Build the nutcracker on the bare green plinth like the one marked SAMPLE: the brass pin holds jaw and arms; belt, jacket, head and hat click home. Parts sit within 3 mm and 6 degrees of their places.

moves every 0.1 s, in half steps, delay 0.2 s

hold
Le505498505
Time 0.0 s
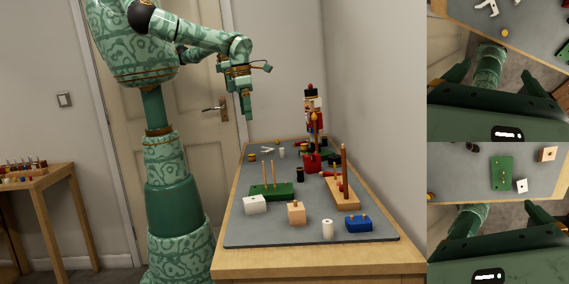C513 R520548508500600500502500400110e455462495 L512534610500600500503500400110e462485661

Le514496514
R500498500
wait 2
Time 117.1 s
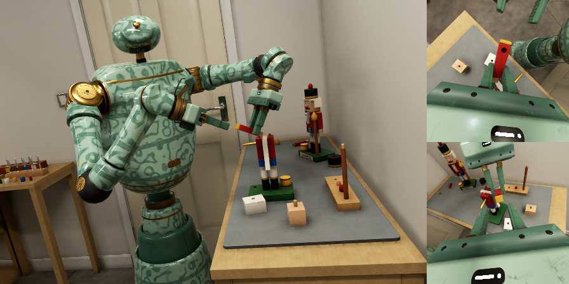C513 R501546478581550530534501406042e407571458 L518557483453587482464500593019e548512565

hold
L500500500
R500500502
R509508509
R520516515
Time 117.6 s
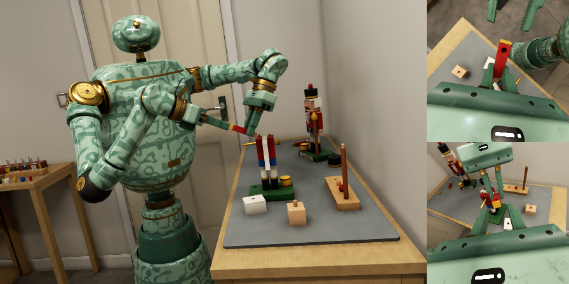C513 R501546478581550530534501406042e407571459 L516557483453586482465500594019e548512565

R524518515500502500500e521518523
R522516511
R521514509
R519510508
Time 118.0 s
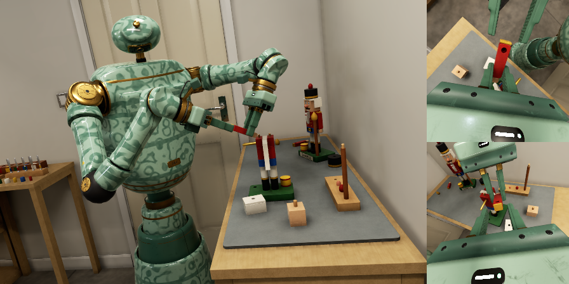C513 R505549480582550530534501406042e410574462 L516557483453586482465500594019e548512565

R511506507
hold
hold
R498500500500500498460
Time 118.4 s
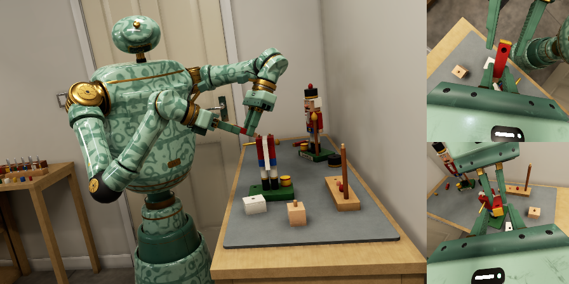C513 R509551481582550530533501406042e412574464 L516557483453586482465500594019e548512565

R500500500500500500460
R500498502500500500478
hold
hold
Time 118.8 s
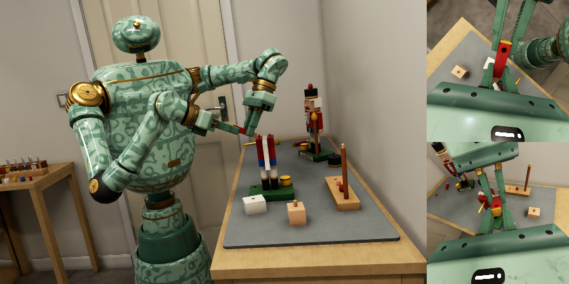C513 R509552481582549529533501406019e412574464 L516557484453586483465500594019e548512565

hold
L500500500500498500519
hold
hold
hold
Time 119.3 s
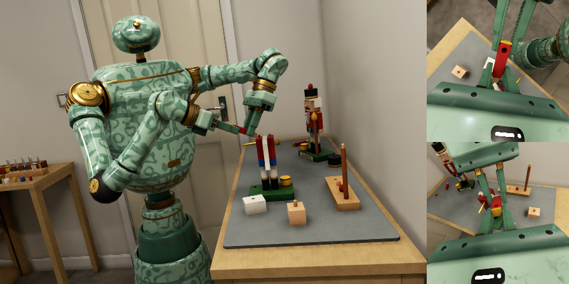C513 R509551481582549529533501406019e412574464 L516557483453586482465500594038e548512565

L506484503
L521456509
L542448525501500496500
L559462547504500487500
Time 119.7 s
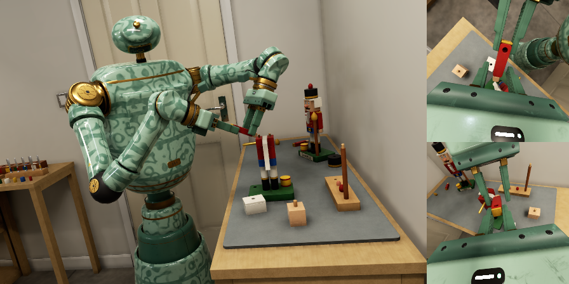C513 R509551481582549529533501406019e412574464 L518554484453586482465500594038e548510566

R497508510499502510500 L573480567509500479500
R494522529501506526500 L581492578512502470500e511462555
R491532541502512542500 L586500583514502466500
R488534544501516556500 L588502587515500462500
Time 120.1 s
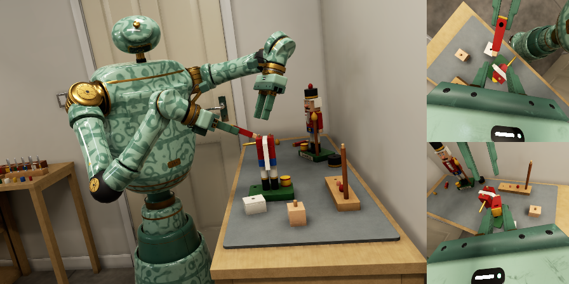C513 R508554484578556528531504405019e414572463 L533548496466593487465500594038e551504576

R485536542500520563500 L588504587515500464500
R485534538498522563500 L586502585514500466500
R485532536494524561500 L575500575512500472500
R485528536492526562500 L554498557508500483500
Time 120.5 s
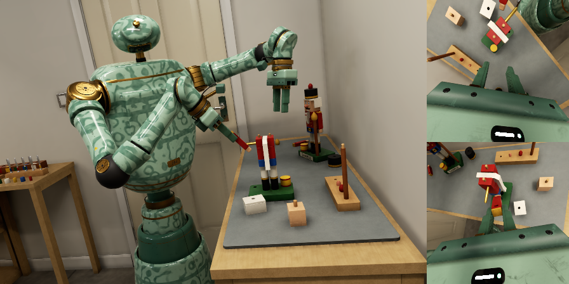C513 R506562493551584520514514402019e426557455 L552549514491599496465500594038e553500589

R487530540490528560500 L533500534505500491500
R490532544487528556500 L514500514
R501526536488524544500e572438539 L503500504502500498500
R519514520493514525500
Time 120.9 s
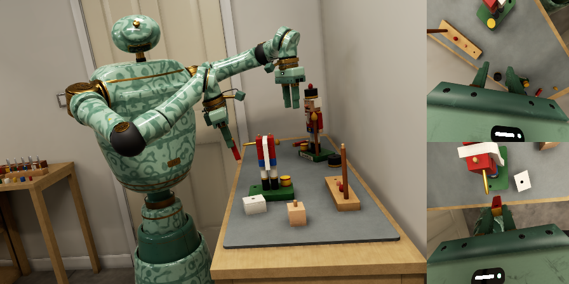C513 R503569502512599506490507401019e442536456 L560549523499600500465500594038e553500594

R521506507497506510500
R512500500
R502498502500500500500
hold
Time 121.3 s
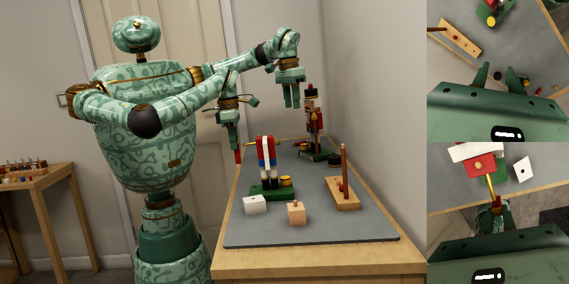C513 R507571504500600502482502402019e450532462 L560549523500600500465500594038e553500594

hold
R506498499
R510498497
R512498498 L500498500
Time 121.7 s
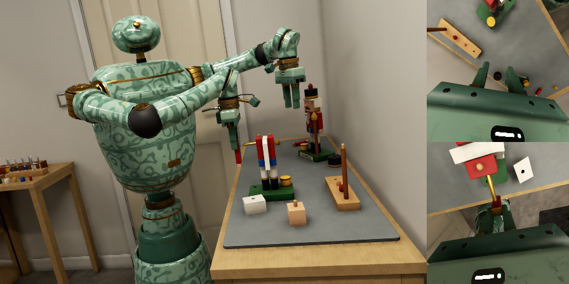C513 R507571504500600502482502402019e450532462 L560549523500600500465500594038e553500594

R512498498500500498500
R512498498
R510498499
R510498499
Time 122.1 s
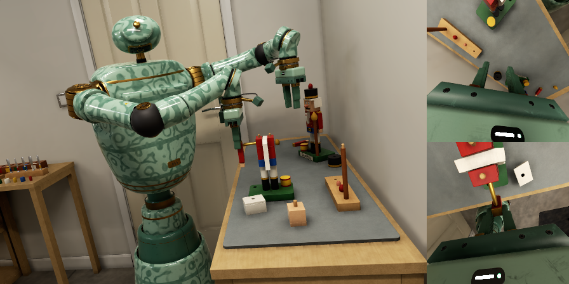C513 R510571504500600502482502402019e451532464 L560549522500600500465500594038e553500594

R512496498
R516496498
R520498497
R522500495
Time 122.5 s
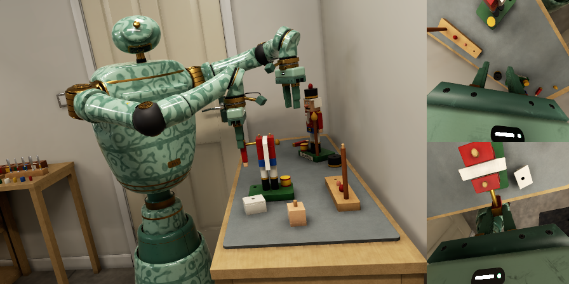C513 R513570503500600502482502402019e453531465 L560549522500600500465500594038e553500594

R524500497
R524500497
R522500497
R516500498
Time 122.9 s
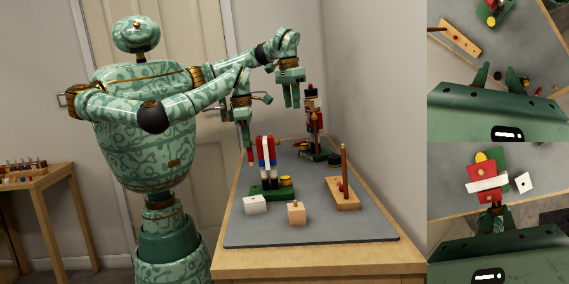C513 R518570502500600502482502402019e455531469 L560549522500600500465500594038e553500594

R510500499
hold
hold
hold
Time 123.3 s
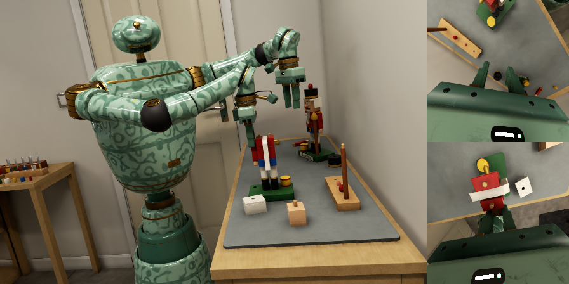C513 R520570502500600502482502402019e457530471 L560549522500600500465500594038e553500594

R500500500500498500511
hold
hold
hold
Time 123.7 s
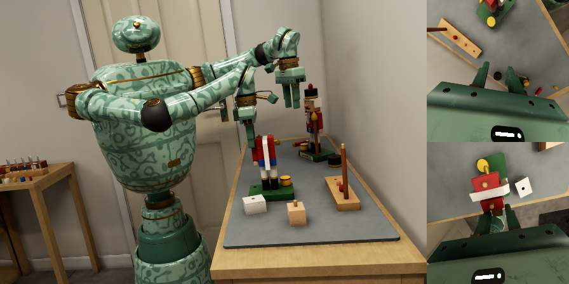C513 R521570502500600502483502401030e457531471 L560549522500600500465500594038e553500594

R498490500 L498484500
R500472500e502486500 L498460500
R500454500e506472499 L498444500
R498444502498502500500e506460499 L498440500
R498448500 L498456502
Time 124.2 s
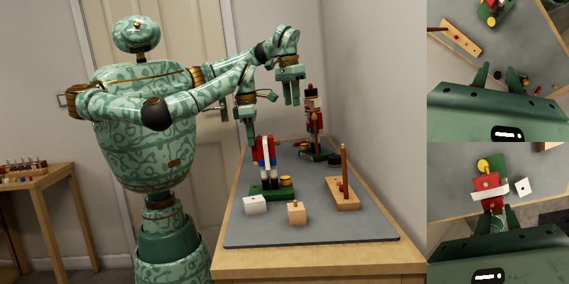C513 R521567502500600502483502401030e457527471 L560544522500600500465500594038e552496594

R498460500498500500500 L498478500
R498476500
R500490500
hold
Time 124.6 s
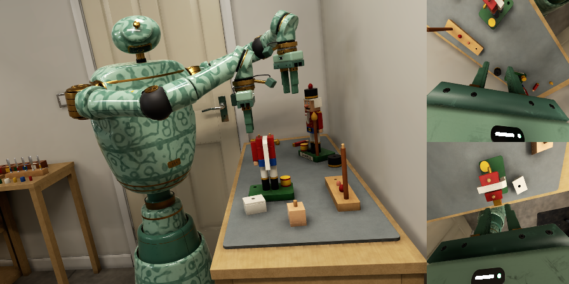C513 R520557502500600501483501401030e458520470 L560536522500600500465500594038e552493593

hold
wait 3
R498498498
hold
hold
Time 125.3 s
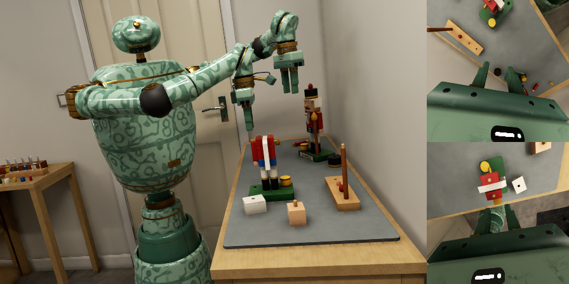C513 R521557502500600501483501401030e458520470 L560536522500600500465499594038e552493593

hold
B501500503
B503500512
B506499526
L502500502 B510499539
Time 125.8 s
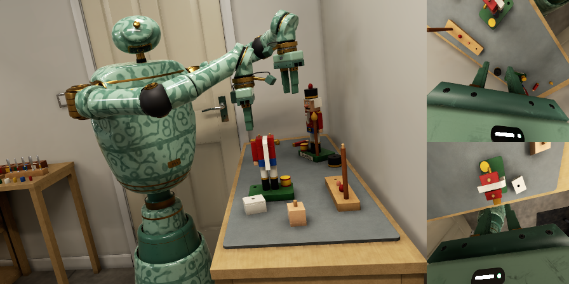C513 R521556502500600501483501401030e460520470 L560536523500600500464499593038e552493595

R500500502 B513499551
B515499560
B516499568
B518499573
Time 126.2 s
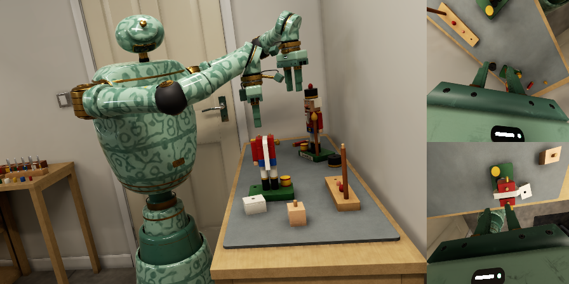C513 R531556511500600501496501400030e476520473 L568536537500600500453499588038e550493609

B519499577
B519499577
B518500574
L496498501500500498500 B517500569
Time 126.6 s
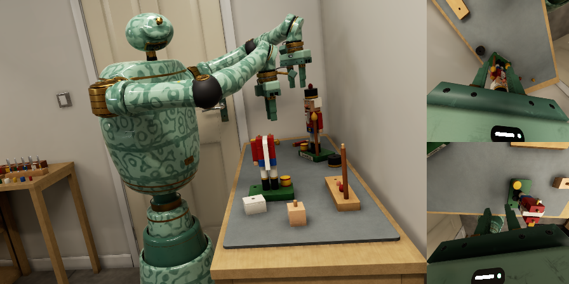C513 R546557531500600501518501402030e501520482 L576536564499600500435500576038e542493631

B516499562
L498498500 B513499552
B510499541
B507499529
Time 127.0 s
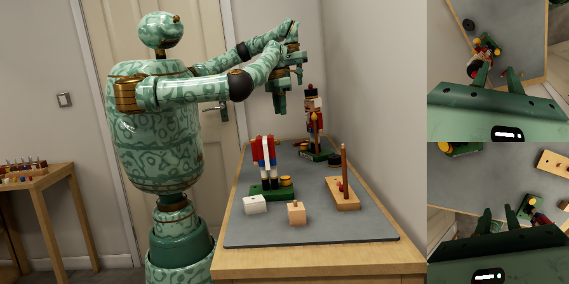C513 R555557551500600500537501407030e520520493 L578536590500600500421500561038e533493647

B504500515
hold
hold
hold
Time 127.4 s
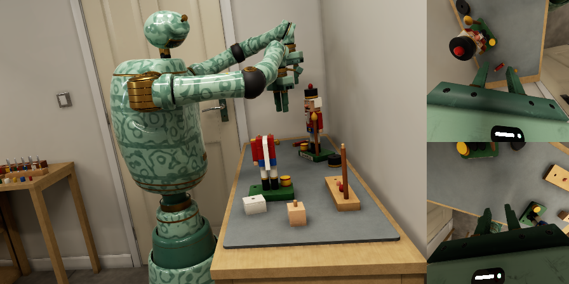C513 R558556559500600500544501410030e525520497 L578536599500600500417500556038e529493652

hold
hold
L506524515500504500506
L512550533500510500500
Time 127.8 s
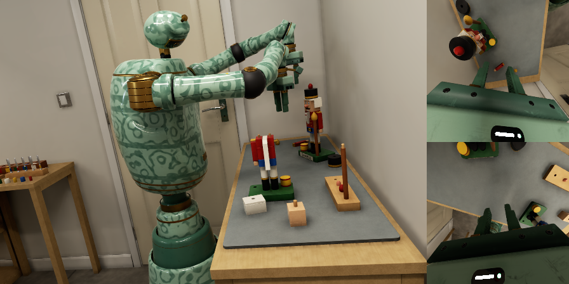C513 R558556559500600501543501410030e525520497 L578536599500600500417500556038e529493652

L519578552500516500500
L524594561500522500500
L525602567500528500500
L527602567500532500500
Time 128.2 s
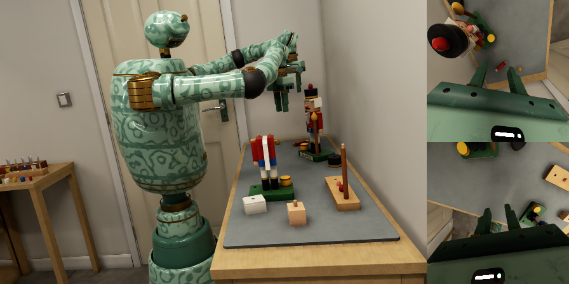C513 R558556559500600501543501410030e525520497 L582552609500600500424500565044e529504657

L527604567500534498500
L527604567500534498500
L525604567500532498500
L525604565502532498500e494544503
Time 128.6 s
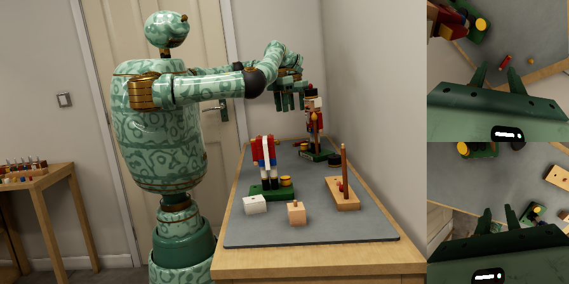C513 R558556559500600501543501410030e525520497 L588574623499600500441500581044e526517661

L527604565502530498500
L526600559500524498500
L518584542500516498500
L511562525502510498500
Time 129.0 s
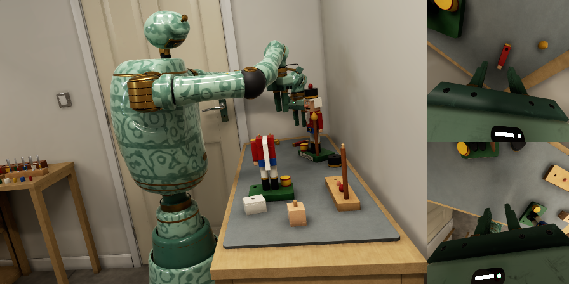C513 R558556559500600501543501410030e525520497 L593596637499600500460500592044e526528660

L505532509
hold
hold
hold
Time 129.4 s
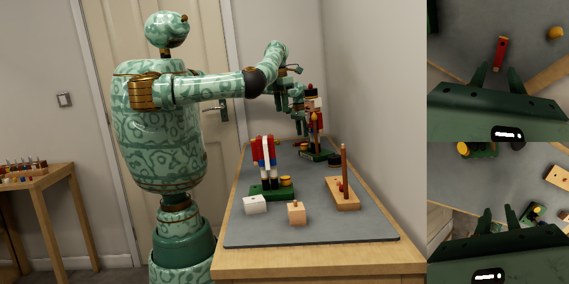C513 R558556559500600501543501410030e525520497 L594605640500600501464499593044e527532658

hold
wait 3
L498514500498500500500
L498530498
L498536498
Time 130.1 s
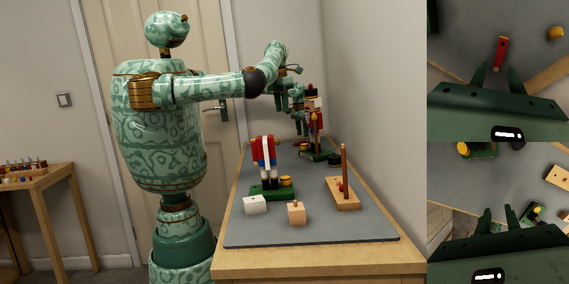C513 R558556559500600501543501410030e525520497 L594605640500600501464500593044e527532658

L498532498
L498526500
L498524500
L498514500
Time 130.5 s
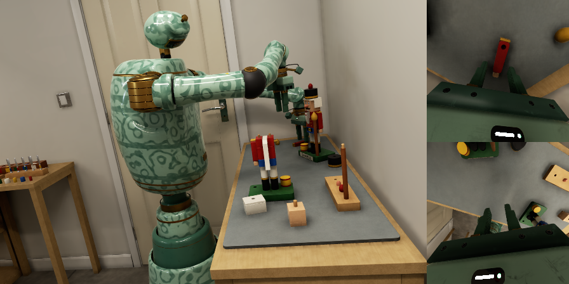C513 R558557559500600501543501410030e525520497 L594612640500600500464500593044e527536656

hold
hold
L500498498500500500460
L500500500500500500460
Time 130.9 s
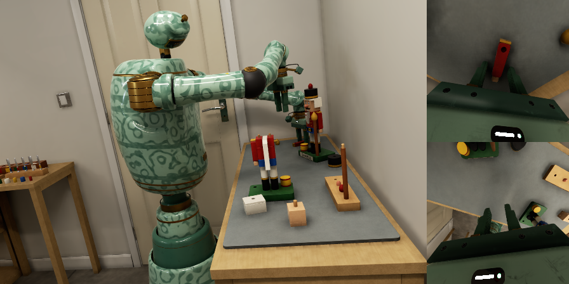C513 R558556559500600501543501410030e525520497 L594615640500600500464500593044e527537656

L500500500500500500460
L498498500500500500481
hold
hold
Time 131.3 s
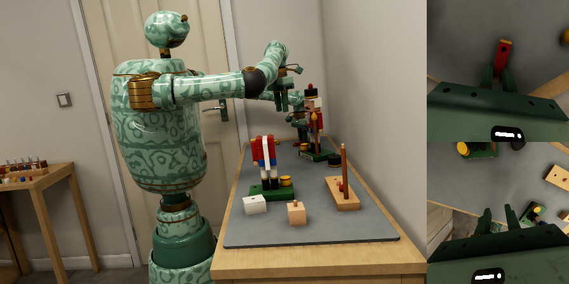C513 R558556559500600501543501410030e525520497 L594615640500600500464500593019e527537655

hold
R503502479504520503512 L497478490498496498500
R507506459507542507500 L493456477496490497500
R509508448510556513500 L483444446489476491500
R508508451510562515500 L471444417480464488500e471470542
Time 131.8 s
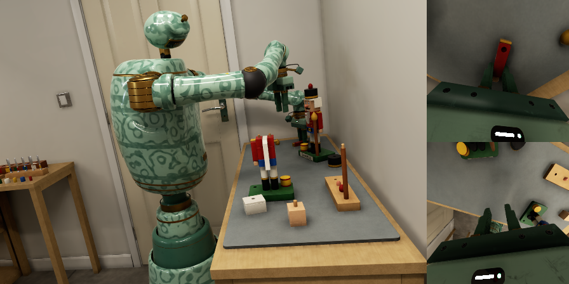C513 R558557556498600502534503406042e525520492 L594612639501600499462501592019e526535658

R506508455508566517500 L465448402472454486500
R506506457507568519500e494504454 L462454394466448486500
R509506459507566521500 L464458394462446489500
R507508459505566522500 L466460398460444489500
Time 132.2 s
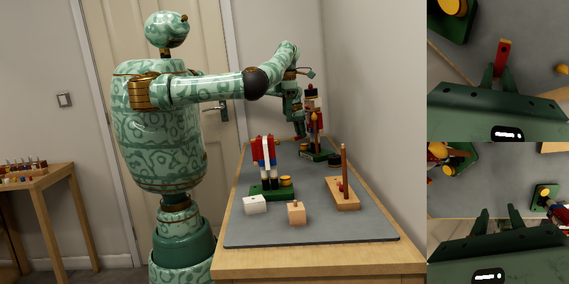C513 R560559546490599512488510401042e524520481 L588601621513598486439519577019e520530666

R506510455503566524500 L466462400457444492500
R506514453501562524500 L467464402453446494500
R505522461501550520500 L467470405449450499500
R500526472500534516500 L469474405448452501500
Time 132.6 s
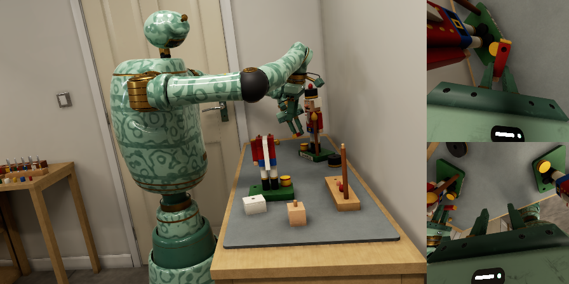C513 R562561537481596522441507420042e523520472 L581592600530589466417542537019e515530670

R500518484499518508500 L469476405448454503500
R499506496 L465480402446456505500
L462484400443458508500
L462488398441462508500
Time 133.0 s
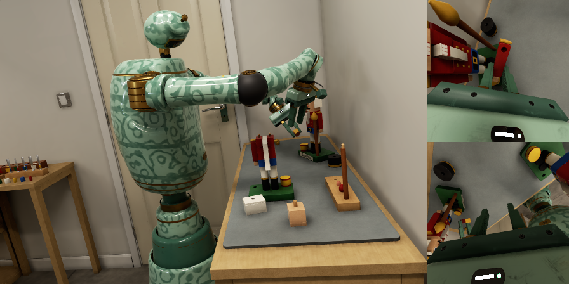C513 R562565532477594526424500435042e522522469 L574587579544574448412546490019e514537669

L462492396441466510500
L459492392441468512500
L459492392445472511500
L460492398453478510500e465608418
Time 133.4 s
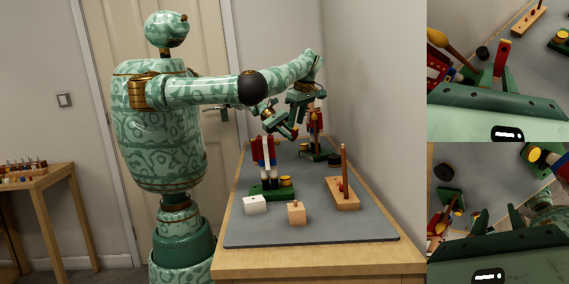C513 R562565532477594526425500434042e522522469 L566585557555552435417526451019e511557660

L467496420465486509500
L476498443478492505500
L488498469490496501500
hold
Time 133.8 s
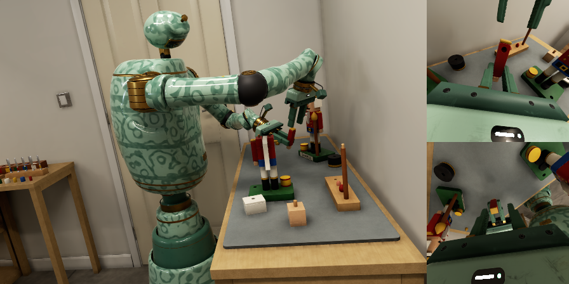C513 R562565532477594526425500434042e522522469 L558583538561535429424501435019e505575645

hold
hold
hold
hold
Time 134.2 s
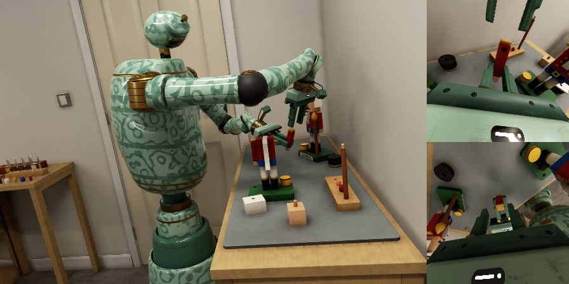C513 R562565532477594526425500434042e522522469 L557583536562534429425500434019e504576643

L498500500
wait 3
R492514501
R484530504
R485534506
R489530508
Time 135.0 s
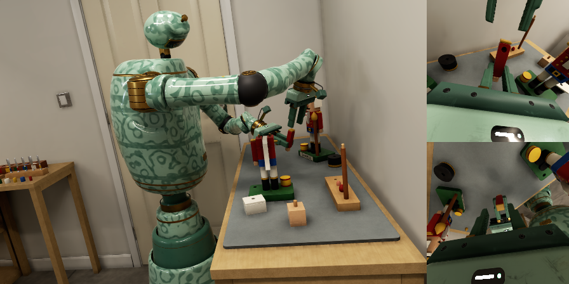C513 R561567532477594526425500434042e521524468 L557583536562534429425500434019e504576643

R491526509
R493524509
R497514504
R498504500
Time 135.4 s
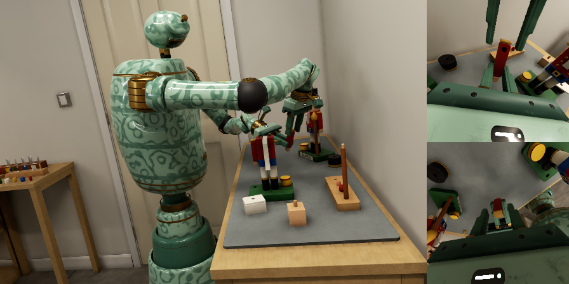C513 R559574534477594526425500434042e521528468 L557583536562534429425500434019e504576643

hold
R498500500502500500460
R500500500502500500460e498510500
R500498500500500500462
